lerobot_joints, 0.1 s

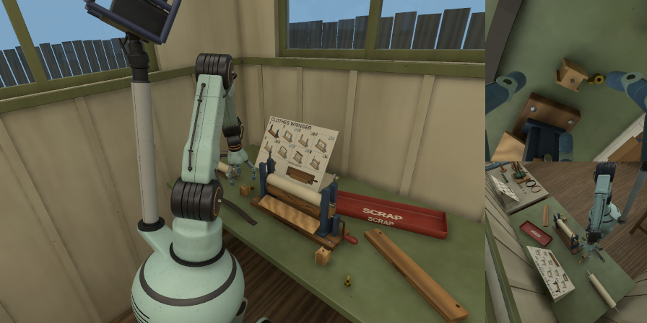R joints -38 21 116 -20 32 55, 347 263 110, 11 -1 -99, 99 -1 11, 96, tips 0 -56 147, 48 28 147, -48 28 147. Torso joints 208. Base. Camera -347 -580 740, 57 68 -45, 74 -67 -8
{"j1.pos": -37.8, "j2.pos": 20.7, "j3.pos": 116.1, "j4.pos": -20.3, "j5.pos": 31.8, "j6.pos": 54.6, "grip.pos": 67, "thumb_x.pos": 0.0, "thumb_y.pos": -55.8, "thumb_z.pos": 146.7, "index_x.pos": 48.4, "index_y.pos": 27.6, "index_z.pos": 146.6, "middle_x.pos": -48.4, "middle_y.pos": 27.8, "middle_z.pos": 147.0, "t1.pos": 208.0, "forward.pos": 0.0, "left.pos": 0.0, "turn_left.pos": 0.0}

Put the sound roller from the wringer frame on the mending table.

{"j1.pos": -36.9, "j2.pos": 13.6, "j3.pos": 114.8, "j4.pos": -16.0, "j5.pos": 40.0, "j6.pos": 48.7, "grip.pos": 67, "thumb_x.pos": 0.0, "thumb_y.pos": -56.0, "thumb_z.pos": 146.7, "index_x.pos": 48.4, "index_y.pos": 27.7, "index_z.pos": 146.5, "middle_x.pos": -48.6, "middle_y.pos": 28.1, "middle_z.pos": 146.8, "t1.pos": 208.0, "forward.pos": -0.1, "left.pos": 0.0, "turn_left.pos": 0.0}
